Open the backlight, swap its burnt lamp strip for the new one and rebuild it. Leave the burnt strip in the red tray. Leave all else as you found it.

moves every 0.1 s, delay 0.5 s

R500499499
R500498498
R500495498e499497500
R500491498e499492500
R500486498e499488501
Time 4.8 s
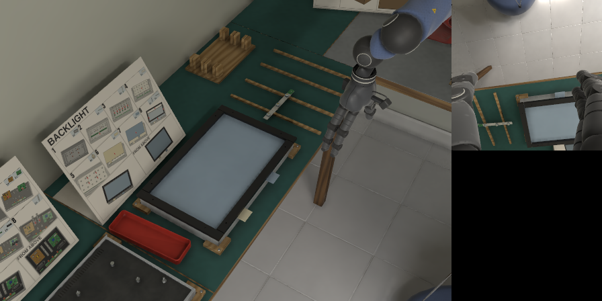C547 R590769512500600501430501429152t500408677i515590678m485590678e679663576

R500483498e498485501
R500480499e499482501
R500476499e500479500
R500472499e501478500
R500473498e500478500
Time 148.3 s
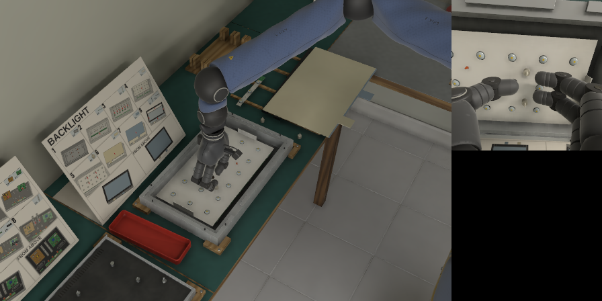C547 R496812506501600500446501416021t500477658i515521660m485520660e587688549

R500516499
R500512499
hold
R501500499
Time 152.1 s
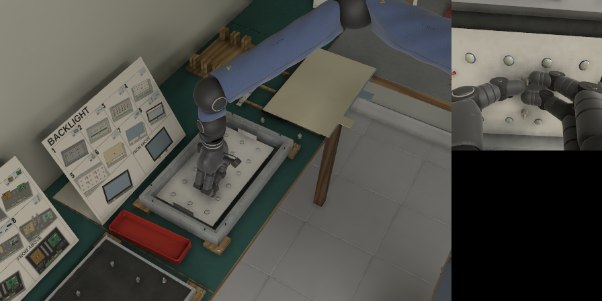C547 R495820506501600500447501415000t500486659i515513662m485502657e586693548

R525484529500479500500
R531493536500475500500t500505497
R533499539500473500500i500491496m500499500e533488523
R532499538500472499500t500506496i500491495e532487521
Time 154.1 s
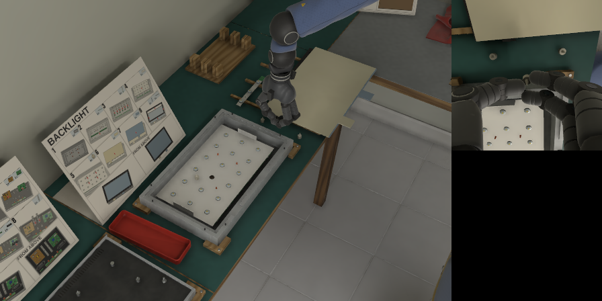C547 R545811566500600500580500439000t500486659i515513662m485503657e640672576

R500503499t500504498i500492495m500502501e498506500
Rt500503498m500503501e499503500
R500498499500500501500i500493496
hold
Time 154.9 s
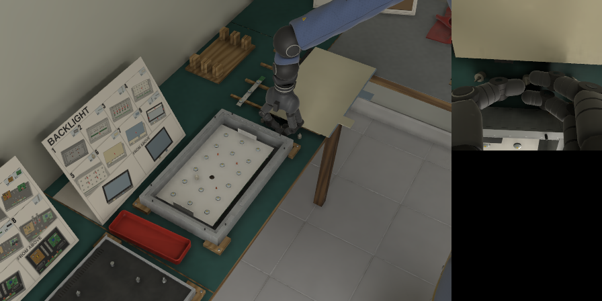C547 R548826570501600500585500447000t500486660i515512661m485504658e640681576

Rt500498500i500502500m500502500
Rt500496500i500504500m500504500
Rt500495500i500505500m500505500
Rt500493500i500508500m500512501
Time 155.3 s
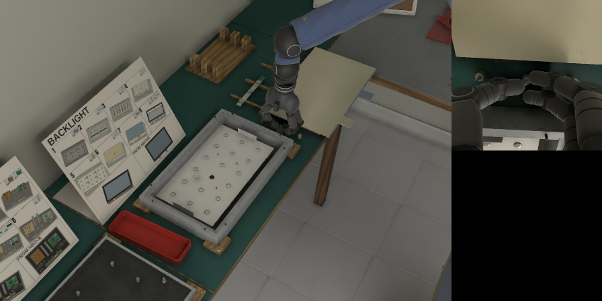C547 R548826570500600500585500447001t500485660i515512661m485506658e641681576

Rt500496499i500506499m500511501
Rm500509501
Ri500501499
hold
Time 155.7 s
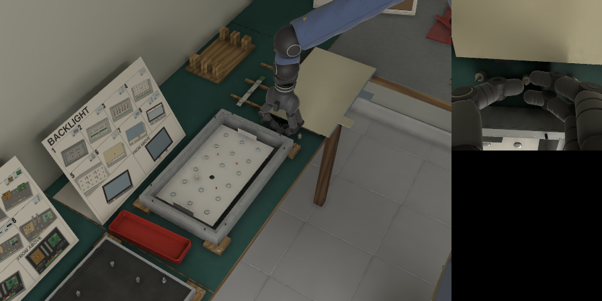C547 R548826570500600500585500447005t500483660i515514661m485507658e641681576

hold
hold
hold
R500496498
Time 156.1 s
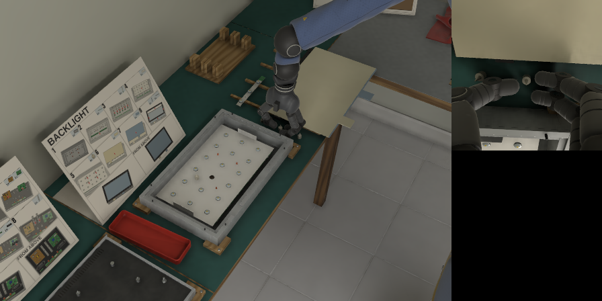C547 R548826570500600500585500447020t500478659i515521660m485519659e641681576

R500486498
R498475497500502500500
R489464490500508500500
R479461480500514499500e485485495
R465469470500522499500e469491490
R457485463500529499500e457504486
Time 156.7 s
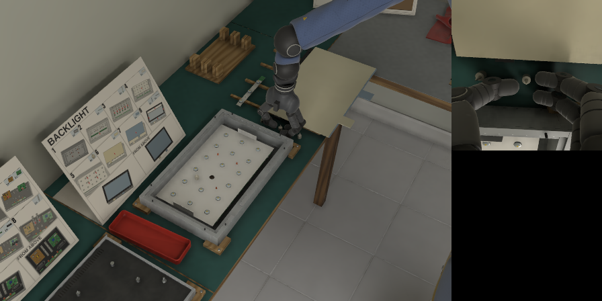C547 R548825570500600500585500447021t500477658i515521660m485521660e641681576

R452495460500532500500e452512483
R452498460500532500500
R454499459500532500500
R454498459500532500500
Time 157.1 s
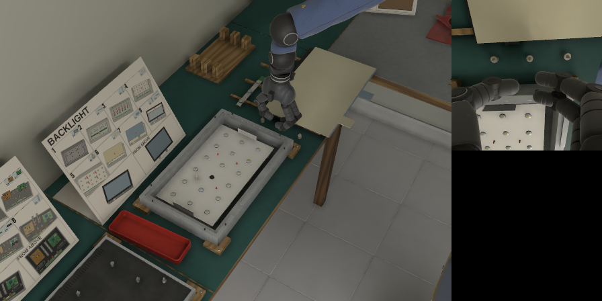C547 R542811565500600500576501435021t500477658i515521660m485521660e640675576

R452498458500532500500e452517475
R452499459500532500500e452516472
R452498458501532501500e453516471
R454499460501532501500e455513469
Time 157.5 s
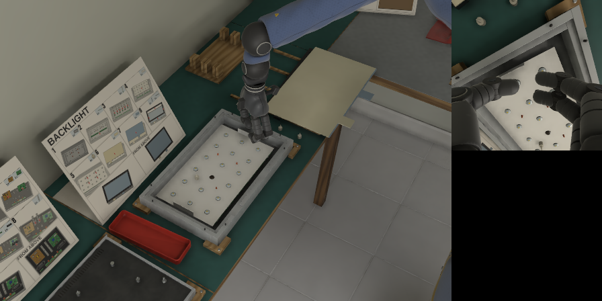C547 R522809549500600500540500408021t500477658i515521660m485521660e622678570

R456498462500530501500e455503465
R459498466500527501500e459500466
R471503475501520501500
R483509482501513500500
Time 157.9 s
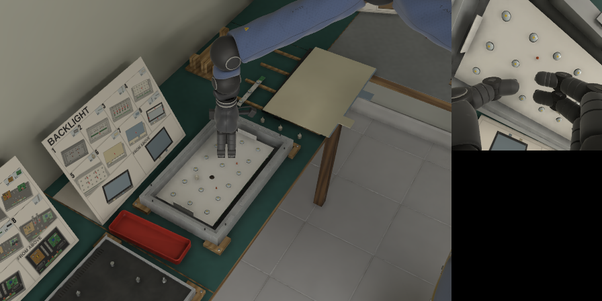C547 R502809533501600500494500400021t500477658i515521660m485521660e602684560

R491503493500507501500
hold
R501499499
hold
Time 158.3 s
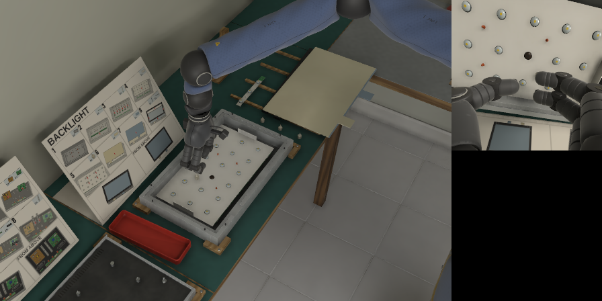C547 R484810518501600500454500411021t500477658i515521660m485521660e584685546

hold
hold
R500505500
R500511500
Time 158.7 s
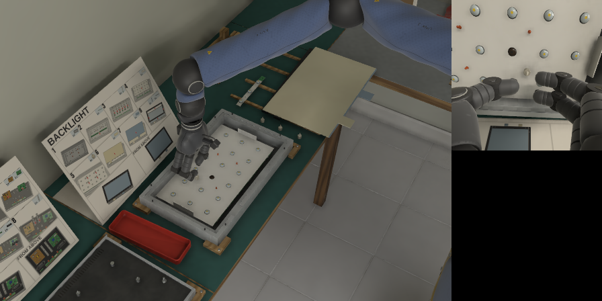C547 R481812515500600500446500416021t500477658i515521660m485521660e580689542

R500517499
R499518499
R500516499501499500500
R501511499
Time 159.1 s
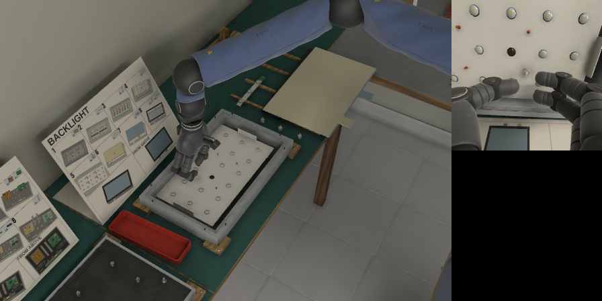C547 R481812515500600500447500415021t500477658i515521660m485521660e580689542

R500504498
hold
hold
R501499499
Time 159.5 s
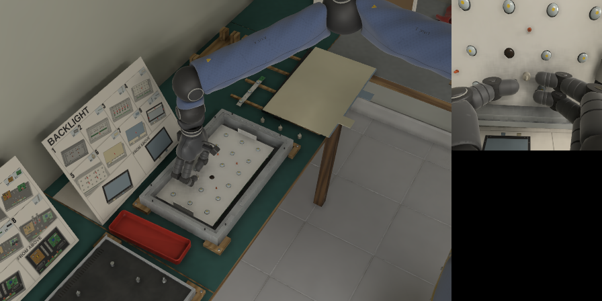C547 R481819515500600500447500415021t500477658i515521660m485521660e579693541

hold
hold
hold
R501499499
hold
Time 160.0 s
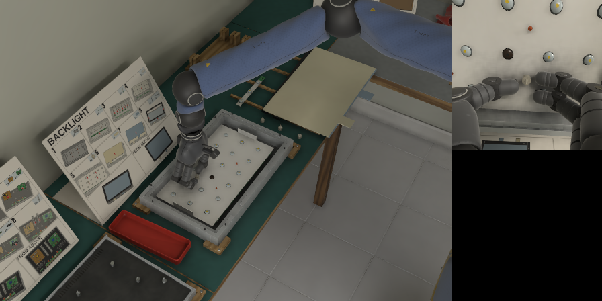C547 R481822515500600501447501415021t500477658i515521660m485521660e578695540

hold
Rm500501501
hold
Rt500506500i500495500m500496501
Rt500505500
Rt500505500i500495500m500495500
Rt500503500i500495500m500495500
Rt500503500i500495500m500495500
Rt500503500i500495500m500495500
Rt500504500i500499500m500495500
Rt500499500i500501500m500495500
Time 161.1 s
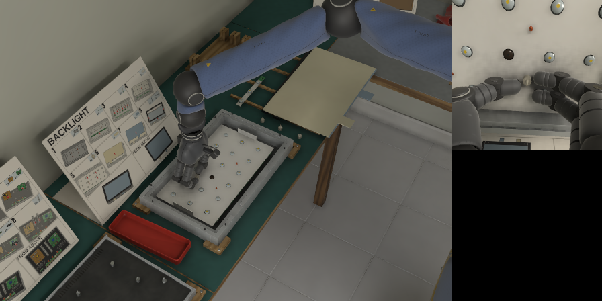C547 R481822515500600500447501415014t500481658i515518660m485518660e579695540

Rt500502498i500497498m500498498
Rt500508495i500491496m500495496
Rt500514491i500487493m500491493
Rt500515490i500485492m500490494
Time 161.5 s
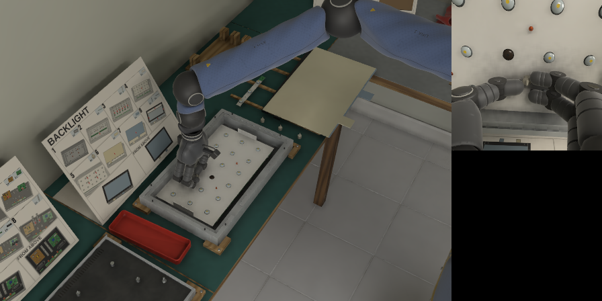C547 R481822515500600500447501415006t500485659i515513660m485513660e578695540

Rt500515490i500484491
Rt500515490i500483491m500496499
Rt500516490i500482491
Rm500496499
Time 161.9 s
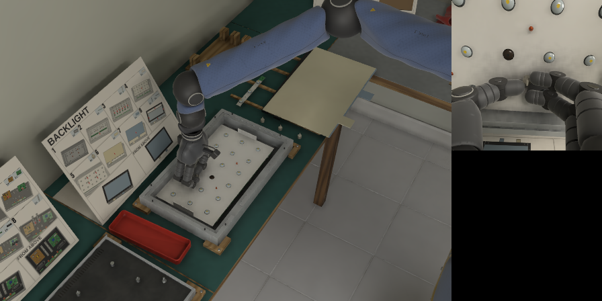C547 R481822515500600500447501415002t500486658i515513660m485508658e578695540

hold
R500498498
hold
R500497498t500517489i500481490m500496498
R500496498
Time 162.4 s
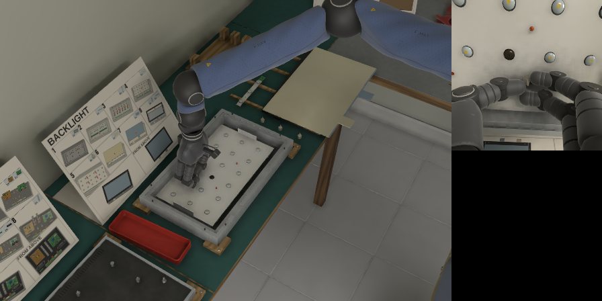C547 R481822515500600500447501415000t500487659i515514661m485500655e579695541

R500495498
R500494498t500517488i500480489m500495497
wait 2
R500499498i500479488m500494497
hold
R500497498t500515490i500481489m500496498
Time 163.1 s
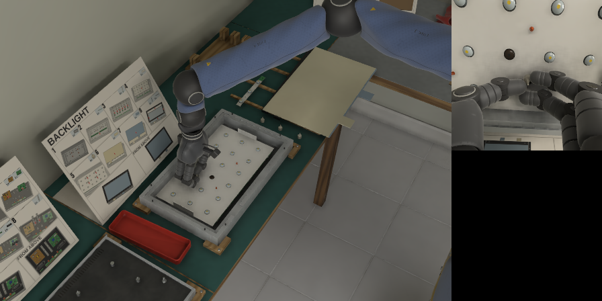C547 R481821515500600500447501415000t500488659i515514662m485500656e579695541

R500495498t500513492i500483491m500498499
R500490498t500512493i500484491m500499499
R500482498t500511493i500485491m500500499
R504477505500497500500t500510494i500485492e503485504
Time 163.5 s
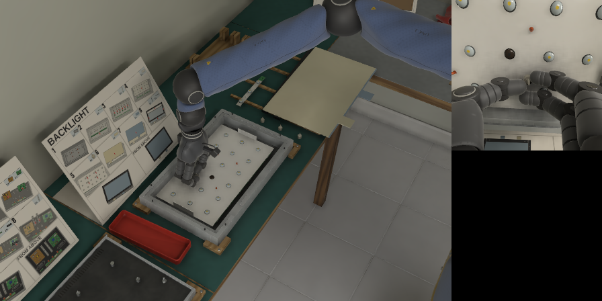C547 R481820515500600501447501415000t500488659i515514663m485499656e579694541

R509475515500491499500m500500499
R515480528500483499500t500509494i500486492m500500501
R520489538500477500500
R523496543500473500500
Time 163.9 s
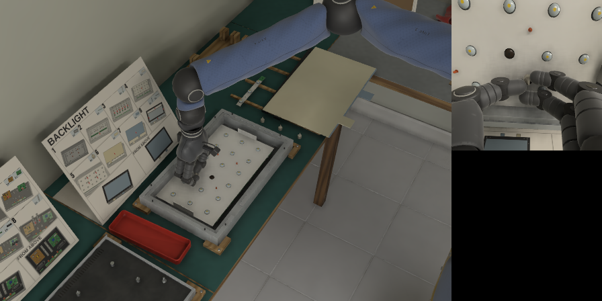C547 R481818515500600501447501415000t500488660i515514663m485500657e579693541

R524498545500472500500t500508495
R523498543500472499500e519490515
R524498545500472499500e520488515
R524498544500472500500e520488514
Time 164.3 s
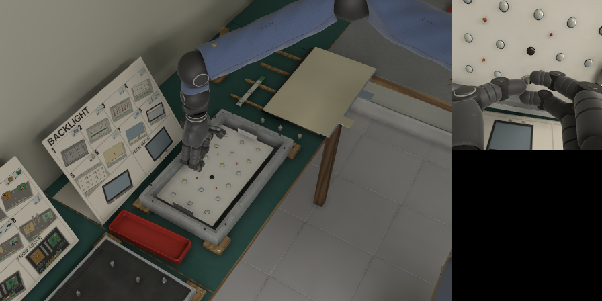C547 R485810523501600501463501407000t500488660i515514663m485501657e583685545

R524498544500473500500
R523498543500473500500
R524499545501472500500
R523498544501472500500e518498511
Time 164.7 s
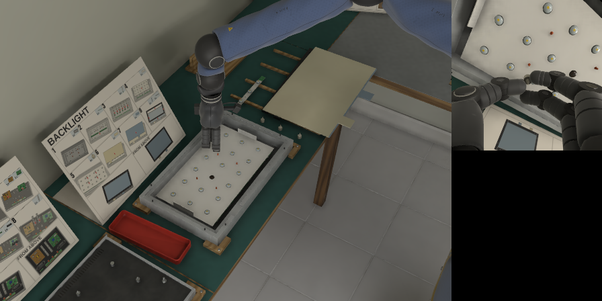C547 R495810542501600501502501400000t500487660i515514663m485501657e593680553

R523497544501472500500e518503511
R524500544500473500500e518507511
R524504543500473500500e518512511
R520514535501478500500e511518507
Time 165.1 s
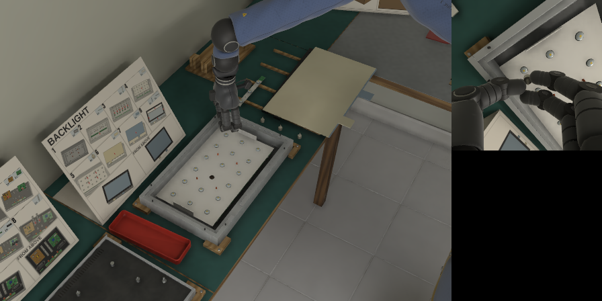C547 R505810561500600500541500409000t500487660i515514663m485501657e602675559

R512527521501486500500e500524501
R505532508501493500500e492523497
R501526501
R500517498
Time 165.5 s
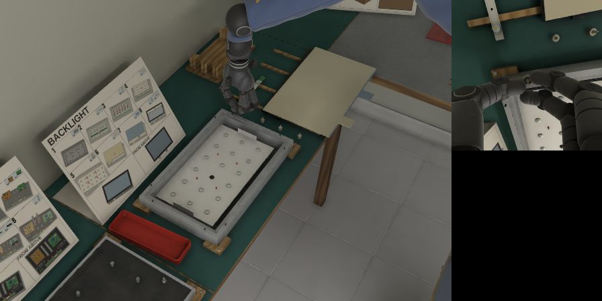C547 R515810580500600500573500432000t500487660i515514663m485501657e611674564

R501510498
R501504499
R501501499
hold
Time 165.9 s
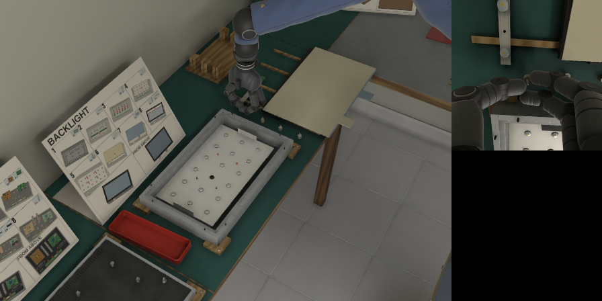C547 R519821588500600500585500447000t500487660i515514663m485501657e614681566

hold
hold
hold
hold
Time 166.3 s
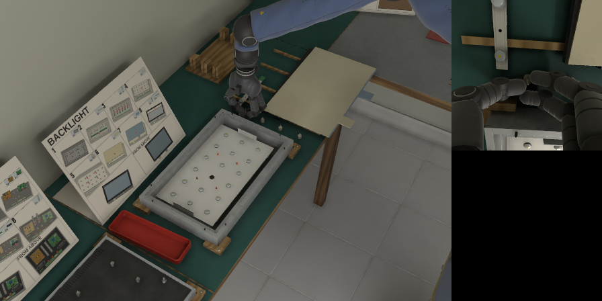C547 R519826588500600501585500447000t500487660i515514663m485501657e613684566

hold
R500498498
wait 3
Rt500504498i500492496
Rt500501500i500499500
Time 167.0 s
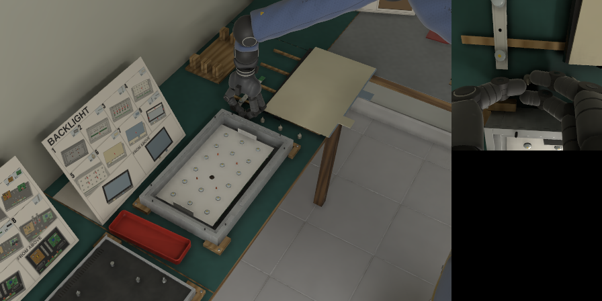C547 R519826588500600501585500447000t500487660i515514663m485501657e613685566

Rt500498500i500502500m500502500
Rt500497500i500503500m500503500
Rt500496499i500505499m500505500
R500498499t500493499i500507499m500513501
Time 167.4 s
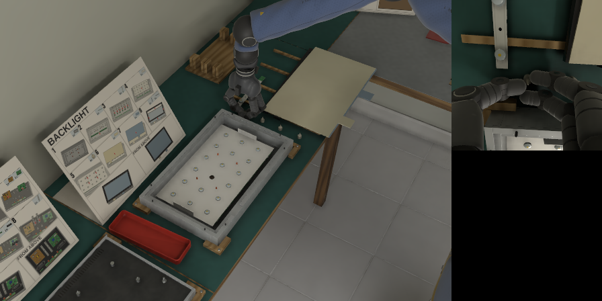C547 R519826588500600501585500447000t500487660i515514663m485501657e613685566

Rt500496499i500503499m500513502
Rt500498499i500500499
Ri500498499m500505502
hold
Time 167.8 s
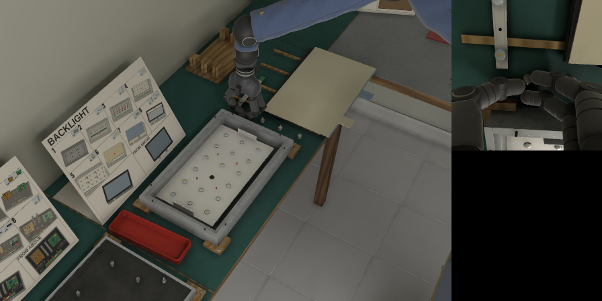C547 R519826588500600501585500447001t500485660i515515663m485503657e613684566

Ri500499499m500502501
hold
R501492499
R501482498
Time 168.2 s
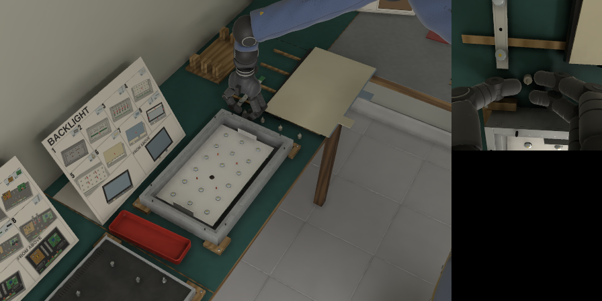C547 R519826588500600501585500447014t500481659i515519661m485515659e613684566

R498469494499502500500
R495458485498506500500
R490461470497512499500
R484472454496518498500
R479487443495523498500e482506491
R478496438494525498500e481511491
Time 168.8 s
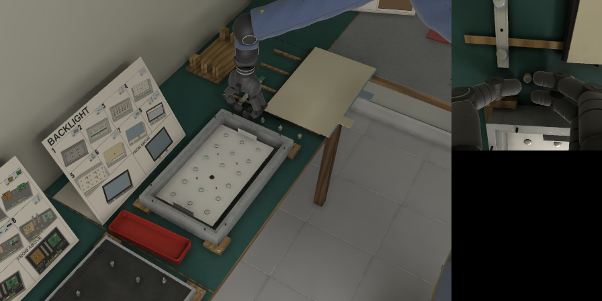C547 R519823588500600501585500447014t500481659i515518660m485517660e614683566

R479499439494525498500e481515490
R479499438494525498500e482519491
R479499438494525499500e484520492
R479499438493525499500e485520491
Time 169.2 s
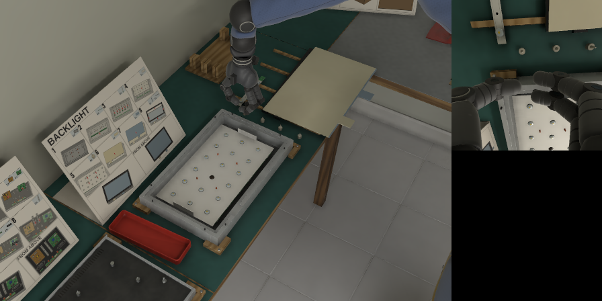C547 R515808577500600497575498434014t500481659i515518660m485517660e614677566

R478497438493526499500e483519491
R480500438494525499500e484522491
R479499439494525499500e487524490
R479499438494525499500e484523488
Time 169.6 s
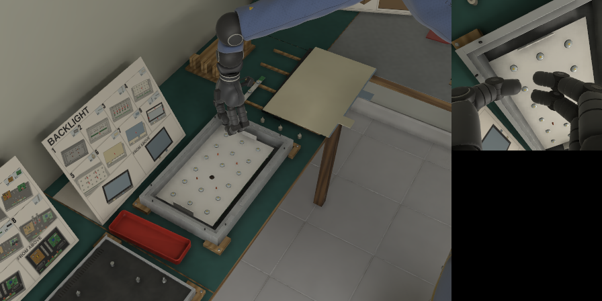C547 R505808552500599490546491412014t500481659i515518660m485517660e608681563

R479499439494525499500e484522487
R480500437494525499500e486523487
R481499440494525500500e487523488
R481498445494523500500
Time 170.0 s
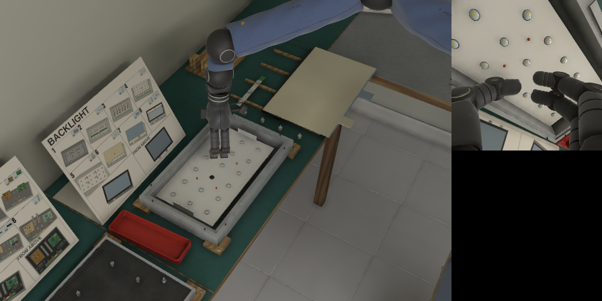C547 R496808526496598482511483402014t500481659i515518660m485517660e602688559

R486502455495518499500
R490508469497512500500
R495509483499507500500
hold
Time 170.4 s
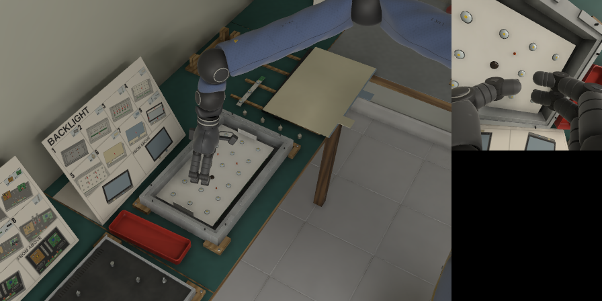C547 R487808501491597477475475406014t500481659i515518660m485517660e595697554

hold
hold
hold
R500508499500499501500t500502499i500498499m500499499
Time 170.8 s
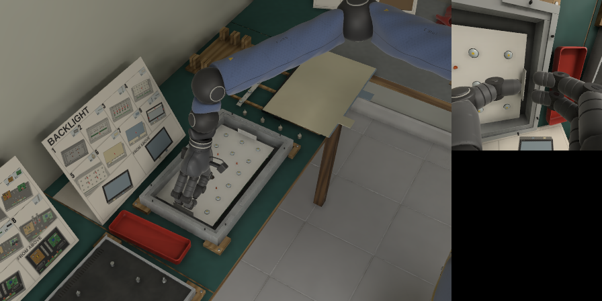C547 R480809482485595474451470418014t500481659i515518660m485517660e590705549

R499517501t500506497i500495498m500495498
R499519500t500502499i500498499m500498499
R498513499t500506497i500495498m500495498
R499509497t500500501i500499500m500500501
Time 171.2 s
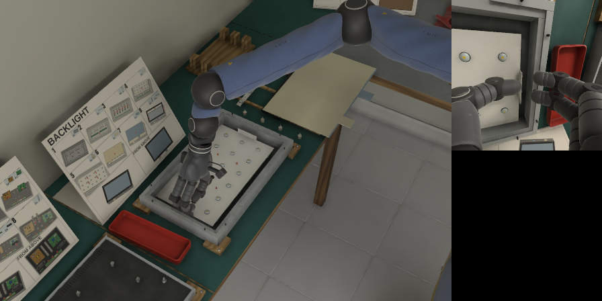C547 R480810481484595474449470420014t500481659i515518660m485517660e589706548

R500506497t500504499i500496499m500496499
R500503498t500499501i500500501m500500501
Rt500498502i500501502m500501502
Ri500503503m500503503
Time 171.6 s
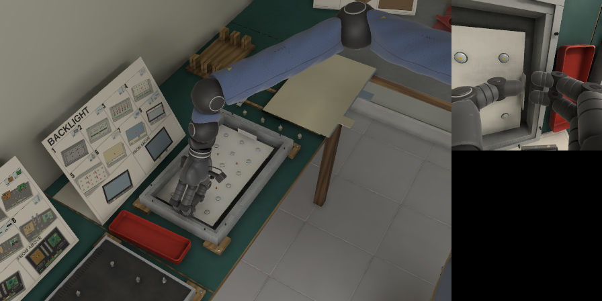C547 R479816482484595474450470419008t500484657i515515659m485515659e589709548

R500500498500500500500
R500501498t500504500i500498502m500498502
Rt500506500i500496501m500496501
R500501498i500496501
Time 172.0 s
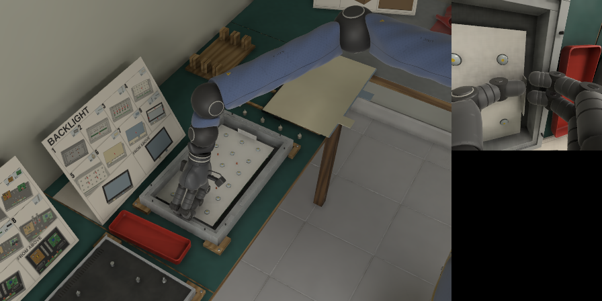C547 R479819481484595474450469419002t500487657i515512658m485512658e589711547

Rt500504500i500496500m500496500
Rt500503498i500498499m500498499
Rt500502498i500500499m500499499
hold
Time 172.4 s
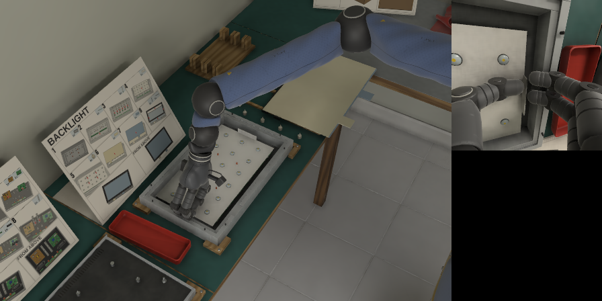C547 R479819481483595474450469419004t500485659i515512659m485512659e589711547

hold
Rm500499500
R500499498
R501497498e496496498
R501495498502501498500t500504498i500498500m500498500
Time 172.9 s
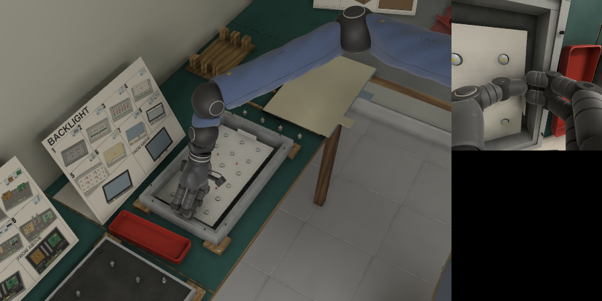C547 R479819481483595474450469419000t500489658i515508659m485509659e589711547

R500493499504501497500
R500490499506500496500t500504498i500497499m500497499
R500486499507500496500t500505497i500497498
R501481499507500496500t500505497i500496497m500496498
R502479501505500497500t500506497i500495497
R502476502503500498500m500495498
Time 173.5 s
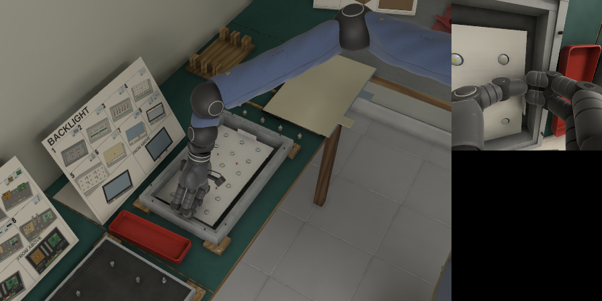C547 R479818481485596475449471419000t500489658i515508659m485508659e588709547

R503477503t500507496i500494497
R503481503
R503486503t500508495i500493496m500494497
R504493504
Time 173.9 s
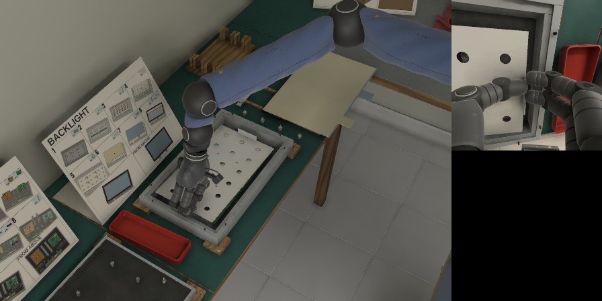C547 R479813481490598484448481417000t500490658i515508659m485508659e583704543

R505499506
R503508503501500499500t500509494i500492495m500493496
R500516498502500499500
R498521495502500498500e490508489
